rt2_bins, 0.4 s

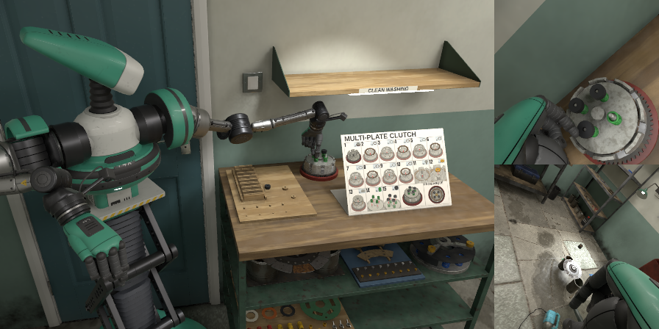R 484 -205 278, 13 2 -99, 97 21 14, 5, tips 15 32 125, 16 61 126, 7 43 74, -10 40 66, -21 39 59. L 150 819 113, 16 -13 -98, 80 -56 21, 25, tips 14 -18 124, 14 -73 125, 7 -44 74, -10 -40 66, -22 -39 60. Base. Camera 1076 -389 801, -67 59 -44, 66 75 0

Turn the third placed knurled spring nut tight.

0 128 128 128 128 128 128 242 128 128 128 128 128 128 128 128 128 128 128 128 128 128 128 136 138 128 128 128 128 184 128 128 128 128 128 128 128 128 128 128 128 128 128 128 128 128 128 128
